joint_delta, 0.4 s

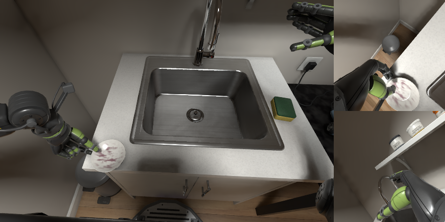R joints 24 35 22 110 -87 63 -141, 490 -278 504, 24 96 -12, 93 -19 32, 96, tips 15 -12 123, 21 106 124, 4 106 125, -13 107 122, -28 104 102. L joints 63 81 -79 135 -101 79 -50, 294 253 197, -15 -64 -75, -19 -73 66, 24, tips 15 -27 124, 24 -66 125, 6 -66 125, -10 -40 66, -22 -39 59. Torso joints 467. Camera 96 4 687, 59 3 -80, 5 -100 0

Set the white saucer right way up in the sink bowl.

L497488499507491503519501t500500500i500500499m500498501r500500500l500500500
